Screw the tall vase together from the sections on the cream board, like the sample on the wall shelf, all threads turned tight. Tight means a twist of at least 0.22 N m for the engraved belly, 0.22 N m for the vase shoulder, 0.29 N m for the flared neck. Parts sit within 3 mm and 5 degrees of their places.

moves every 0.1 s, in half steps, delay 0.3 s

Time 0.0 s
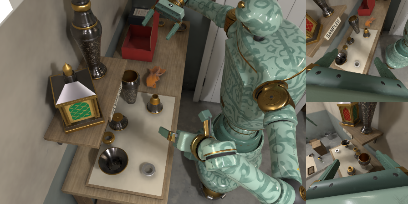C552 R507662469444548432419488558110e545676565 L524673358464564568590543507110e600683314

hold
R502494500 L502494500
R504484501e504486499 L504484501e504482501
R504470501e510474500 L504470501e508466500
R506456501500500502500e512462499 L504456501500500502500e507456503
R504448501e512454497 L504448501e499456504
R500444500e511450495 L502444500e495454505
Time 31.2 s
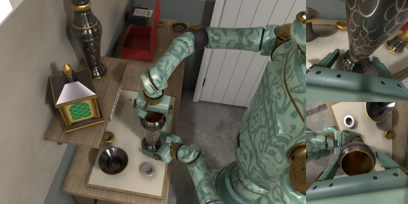C552 R505704390500600499402500520109e546653451 L502746392427543553559499581102e561706295

R500498500500500500495
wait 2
R500498502500532500500
R500498500500568500500
R500498500500594500500
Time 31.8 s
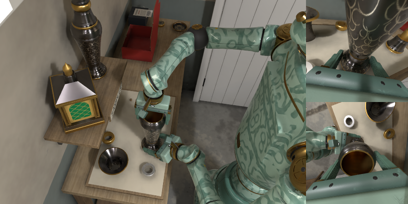C552 R505704390500600499402500520099e546653451 L502746392427544553559499581081e561706295

R502498500500606500500
R502498500500612500500
R502498500500614498500
R502498500500612498500
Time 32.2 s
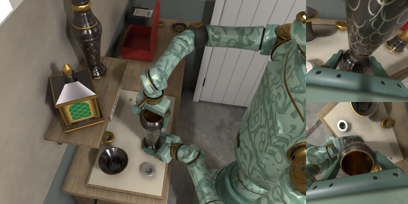C552 R505704390500600499425500566099e545648451 L502746392427544553559499581081e561706295

R502498498500612498500
R502498498500614500500
R502498498498612500500
R502496498498612500500
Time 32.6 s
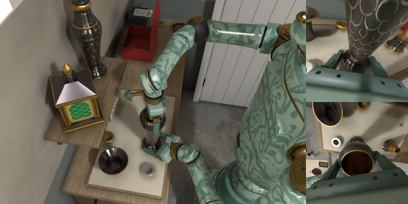C552 R505704391500600500498500600099e544642451 L502746392427544553559499581081e561706295

R502496498498614500500
R499496496498612500500e498464490
R499496496498612500500
R500496498498614500500
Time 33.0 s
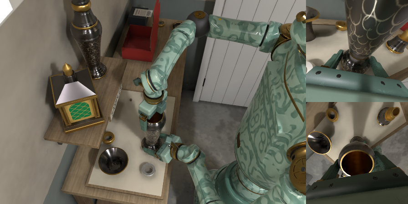C552 R505704391500600500573500568099e544636450 L502746392427544553558499581081e561706295

R500496498498612500500
R500496498500614500500
R500496498500614500500e502458483
R500496498500614500500
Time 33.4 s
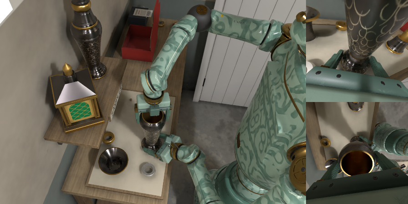C552 R505704391500600500600500503099e544631449 L502746392427544553558499581081e561706295

R500496498498614500500
R502496498498612500500
R502496498498612500500
R501496496498614498500e503478485
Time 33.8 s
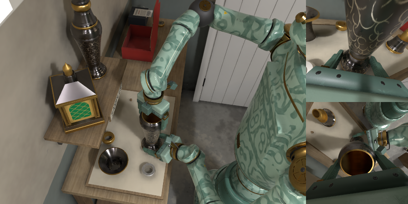C552 R505704391500600500561500421098e545621445 L502746392427543553558499581081e561707295

R499496496498612498500e501494496
R499496496498612500500e500500500
R502496498496614501500e501498504
R502496498496614501500e501498504
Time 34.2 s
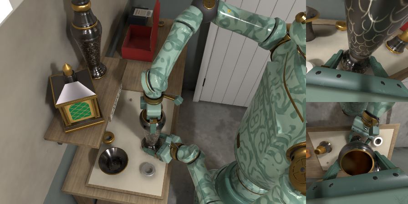C552 R505704391500600501482501402099e545617441 L502746392427543553559499581081e561706295

R499496496496612501500
R499496496498612500500
R499496496498610500500
R501496496498598500500e509464469
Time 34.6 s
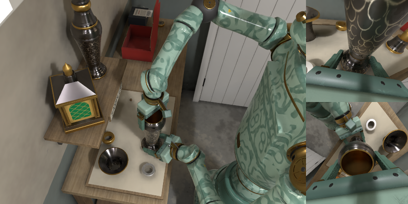C552 R506704391500600501421501439098e545616441 L502746392427543553558499581081e561706295

R501496496498582500500e514452446
R501496496498548500500e513460450
R499496496500518502500
R500496498
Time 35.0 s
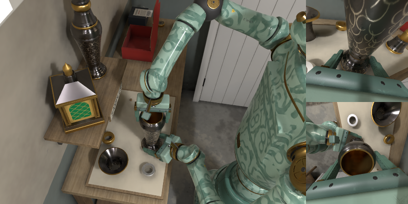C552 R505704391501600500402501520098e547608433 L502746392427543553558499581081e561706295

hold
R500496500500500500511
hold
hold
